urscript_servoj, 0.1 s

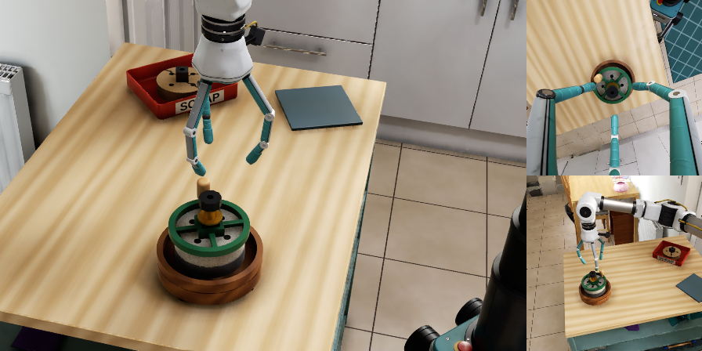R joints 83 34 -71 67 -103 101 130, 657 -197 234, 1 0 -100, 16 99 0, 80, tips 0 -47 199, 40 22 199, -39 24 199. Torso joints 431. Base. Camera 1166 629 932, -46 -65 -60, -83 55 4
servoj([1.4551, 0.5953, -1.2369, 1.1752, -1.7913, 1.7587, 2.2683])
rq_move(138)
set_thumb([0.000, -0.047, 0.199])
set_index([0.040, 0.022, 0.199])
set_middle([-0.039, 0.024, 0.199])
set_torso([0.431])
set_base([0.000, 0.000, 0.0000])

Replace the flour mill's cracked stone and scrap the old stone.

servoj([1.4863, 0.6838, -1.2134, 1.3825, -1.7206, 1.8443, 2.3917])
rq_move(124)
set_thumb([0.000, -0.051, 0.199])
set_index([0.044, 0.026, 0.199])
set_middle([-0.044, 0.026, 0.199])
set_torso([0.433])
